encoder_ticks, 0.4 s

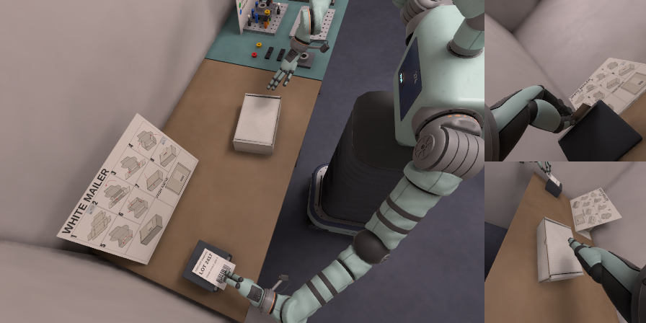R joints 96 70 -97 126 84 -48 54, 417 -127 164, -6 -6 -100, 70 71 -9, 25, tips 47 87 62, 22 120 82, 4 129 85. L joints 15 34 40 52 144 -70 -84, 502 579 86, 88 -18 -44, -43 9 -90, 0, tips 13 -34 104, 20 -40 105, 4 -44 104. Torso joints 306. Base. Camera 360 573 896, 20 -41 -89, -97 -21 -12
3142,2843,941,3479,3001,1497,2659,25,47,87,62,22,120,82,4,129,85,2223,2439,2506,2635,3681,1249,1090,0,13,-34,104,20,-40,105,4,-44,104,306,0,0,2048

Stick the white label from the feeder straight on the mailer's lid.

3142,2843,941,3479,3001,1497,2658,25,47,87,62,23,120,82,4,130,85,2159,2460,2498,2799,3642,1332,1196,0,15,-53,96,16,-33,101,4,-40,102,306,0,0,2048
